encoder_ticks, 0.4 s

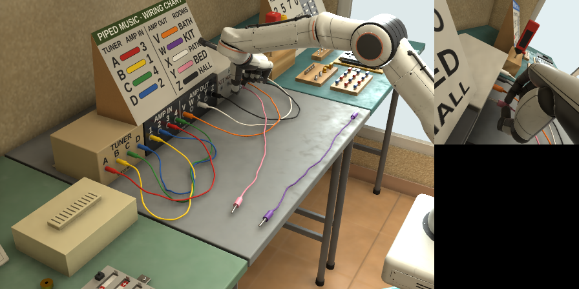R joints 6 44 66 -72 75 89, 799 -248 44, 21 -16 -97, -3 -99 16, 0, tips 25 52 154, 26 80 156, 9 64 89, -14 61 79, -31 59 72. Torso joints 317. Base. Camera 29 1136 800, 45 -72 -52, -85 -53 0
2122,2546,2801,1225,2899,3061,0,25,52,154,26,80,156,9,64,89,-14,61,79,-31,59,72,317,0,0,2048

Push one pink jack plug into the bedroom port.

2121,2570,2758,1227,2915,3039,0,26,62,149,28,69,151,9,64,89,-15,61,79,-30,59,72,317,0,0,2048
